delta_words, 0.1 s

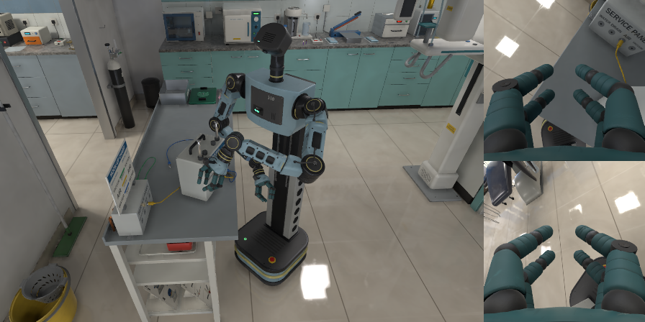R 130 1138 1182, 27 54 -80, -85 53 6, 26, tips 19 -21 131, 19 21 131, -19 21 131, -19 -21 131. L -152 799 909, -54 81 -21, -57 -17 80, 25, tips 19 21 131, 19 -21 131, -19 -21 131, -19 20 132. Base. Camera 1928, 0 60 80, 100 1 0

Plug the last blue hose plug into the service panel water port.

R right 2 away 1 tipaway 0 close 1t500500500i500500500m500501500r500499500 L right 2 up 1 tipaway 0r500500500 B509494519
